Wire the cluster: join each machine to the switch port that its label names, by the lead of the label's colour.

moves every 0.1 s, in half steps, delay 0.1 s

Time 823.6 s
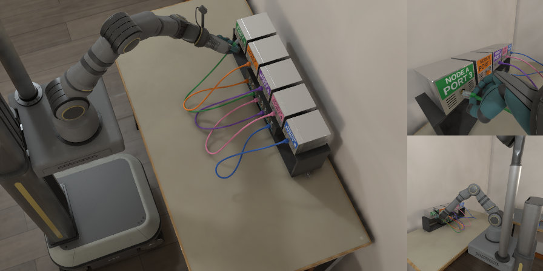C563 R526852512565561545560494420001t514529591i516549593m505537553e445775463

R505500493
hold
hold
R502498499504504507500
R502498499506508516500
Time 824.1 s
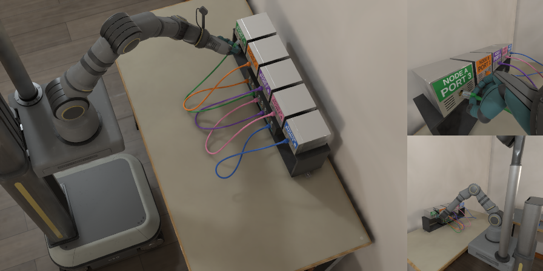C563 R527852511565561545560494420001t514529591i516549593m505537553e445775463

R501496502503514519500
R501496502497518518500
R500496503492522515500
R500498503489522515500
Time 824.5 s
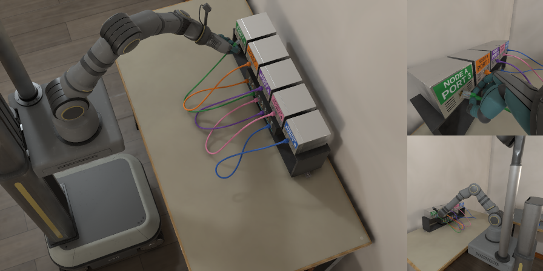C563 R526851511562567540554500416001t513529591i516549593m505537553e446775463

R500498503489522515500
R500498503491520514500
R500498503492520512500
R501498502492520512500
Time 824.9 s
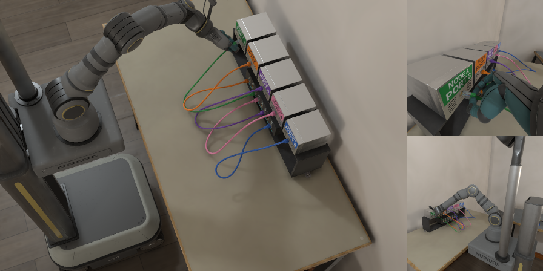C563 R526851512561574528543499410001t513529591i516549593m505537553e447779466

R501498502494520511500
R501496502494518511500t505525479
R501494504495518510500
R501496504496516511500
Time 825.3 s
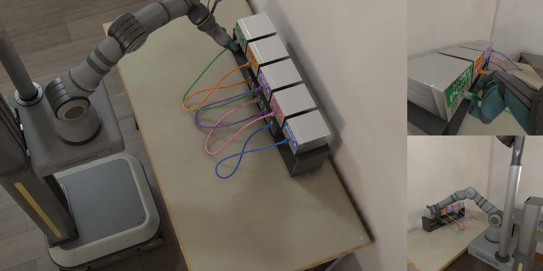C563 R526851512559579518532497405001t510530590i516549593m505537553e449783469

R501496504497516508500
R501496504497516508500
R501496504497514505500
R503496503500512503500
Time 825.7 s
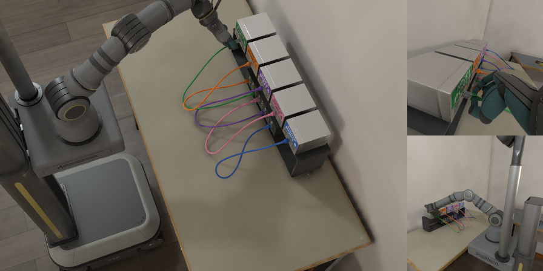C563 R526850513556583510523497403001t510530590i516549593m505537553e450788473

hold
R504498502500504500500t508525480
hold
hold
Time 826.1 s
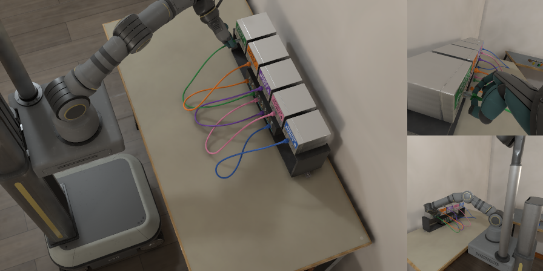C563 R526850513555583507518497402001t510530590i516549593m505537553e451790474

hold
R500498497
R495500494502498499500
R491500492503492495500
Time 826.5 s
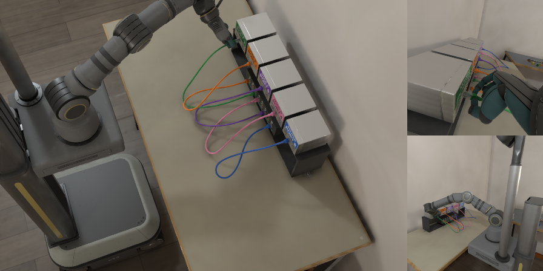C563 R525850513555583507518497402001t510530590i516549593m505537553e450789474

R489502491505486488500
R489502491508478482500
R492504491511474479500
R492504491513472478500
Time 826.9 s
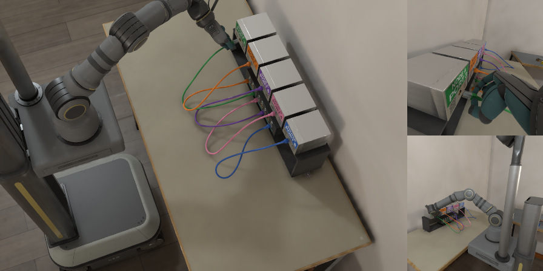C563 R524851512561577517529499404001t510530590i516549593m505537553e448782469

R493504492513472478500
R495502494511476479500
R496502495510480484500t509526480i507473471
R497502497
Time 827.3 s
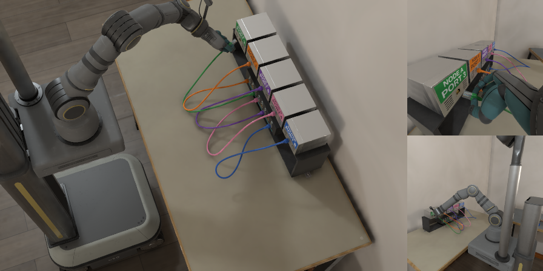C563 R523851512567567532543500410001t510530590i516549593m505537553e445776466

hold
hold
hold
R503496500495508510500
R505494503492514521500
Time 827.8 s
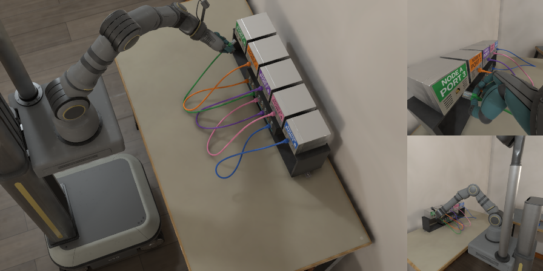C563 R523851512567566534545501411001t510529590i516549593m505537553e444776465

R508492506490520531500
R511494506490520531500
R511496506493514522500
R511498504
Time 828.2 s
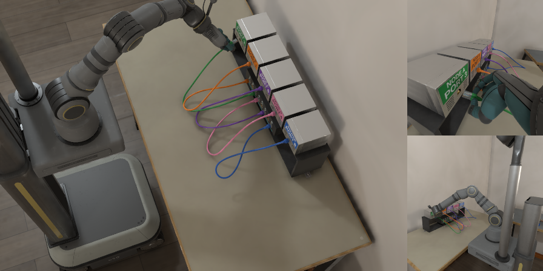C563 R524851512559578523534501406001t510529590i516549593m505537553e448780468

R511500504
R511498501
R507500502500500500500
hold
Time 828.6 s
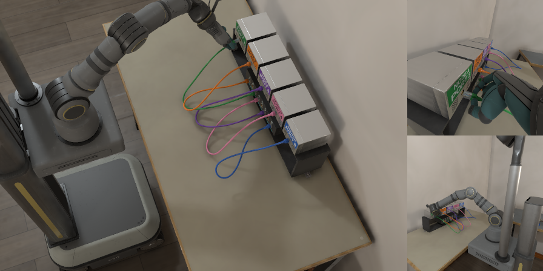C563 R526851513557580521533502406001t510529590i516549593m505537553e449782468

hold
R502498499
hold
Rt510526480
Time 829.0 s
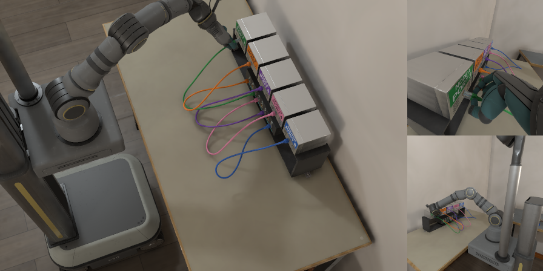C563 R526851513557580521533502406001t510529590i516549593m505537553e449782468

R502500499
hold
R502502499
R503504497
